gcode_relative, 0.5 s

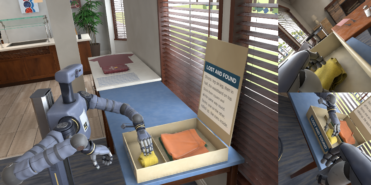R 274 -382 178, 0 0 -100, 61 79 0, 26, tips 15 26 124, 21 67 125, 4 68 125, -12 67 122, -28 70 109. L 482 -137 50, 10 -40 -91, -23 88 -42, 70, tips 15 -4 125, 21 -89 125, 4 -89 125, -13 -90 122, -28 -92 108. Base. Camera 525 -1356 938, -3 93 -38, 100 0 -9

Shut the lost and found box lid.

T1 G91 G1 X0.0 Y0.0 Z0.0 A0.0 B0.0 C0.0 S26.3
T2 G91 G1 X-0.7 Y5.4 Z6.2 A0.0 B0.0 C0.0 S69.8
